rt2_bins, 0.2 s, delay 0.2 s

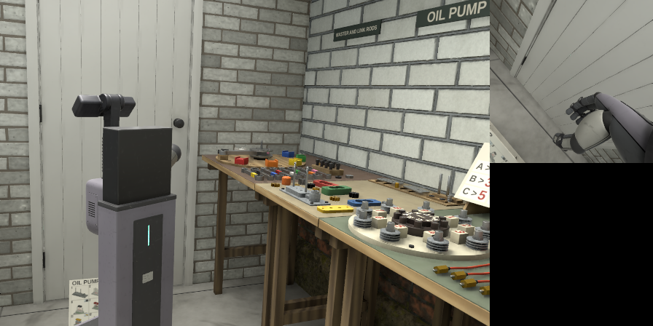R 484 -314 627, -6 4 -100, 87 -50 -8, 36, tips 13 15 104, 18 64 105, 4 64 105, -10 64 102. Base. Camera -1256 923 1203, 59 -79 -16, -79 -61 6

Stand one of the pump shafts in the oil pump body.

0 132 127 159 125 125 126 142 128 128 128 128 128 128 128 128 128 128 128 128 128 128 128
